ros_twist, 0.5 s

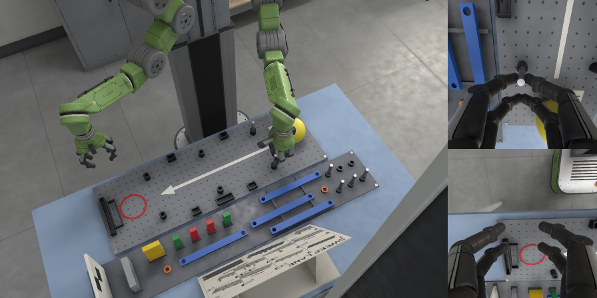R 259 -533 139, 0 0 -100, 0 100 0, 49, tips 18 -32 147, 18 32 147, -18 32 147, -18 -32 147. L 494 43 82, 0 0 -100, -100 0 0, 5, tips 18 9 145, 18 -12 146, -18 -5 146, -18 4 146. Base. Camera 1099 -386 1325, -49 18 -85, 42 91 -5

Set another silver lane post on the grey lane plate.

right_twist: {linear: {x: 0.000, y: 0.000, z: 0.000}, angular: {x: 0.00, y: 0.00, z: 0.00}}
right_gripper: {position: 0.049}
right_thumb: {thumb_x: 0.000, thumb_y: 0.000, thumb_z: 0.000}
right_index: {index_x: 0.000, index_y: 0.000, index_z: 0.000}
right_middle: {middle_x: 0.000, middle_y: 0.000, middle_z: 0.000}
right_ring: {ring_x: 0.000, ring_y: 0.000, ring_z: 0.000}
left_twist: {linear: {x: 0.000, y: 0.000, z: -0.025}, angular: {x: 0.00, y: 0.00, z: 0.00}}
left_gripper: {position: 0.000}
left_thumb: {thumb_x: 0.000, thumb_y: 0.000, thumb_z: 0.000}
left_index: {index_x: 0.000, index_y: 0.000, index_z: 0.000}
left_middle: {middle_x: 0.000, middle_y: 0.000, middle_z: 0.000}
left_ring: {ring_x: 0.000, ring_y: 0.000, ring_z: 0.000}
cmd_vel: {linear: {x: 0.000, y: 0.000}, angular: {z: 0.000}}
